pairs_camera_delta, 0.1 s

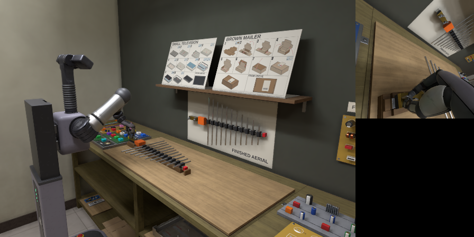R -319 119 1679, 2 98 19, 99 0 -15, 1, tips 12 31 104, 13 51 106, 5 38 53, -8 36 47. Base. Camera 572, 0 -98 -22

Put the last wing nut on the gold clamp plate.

position x=+0 y=-5 z=-2 rotation rx=+1.3 ry=-32.7 rz=-5.2 grip=+1 thumb thumb_x=+0 thumb_y=-1 thumb_z=+0 index index_x=+0 index_y=+1 index_z=+0 middle middle_x=+0 middle_y=+0 middle_z=+0 ring ring_x=+0 ring_y=+0 ring_z=+0 | base forward=+0 left=+0 turn_left=+0.0
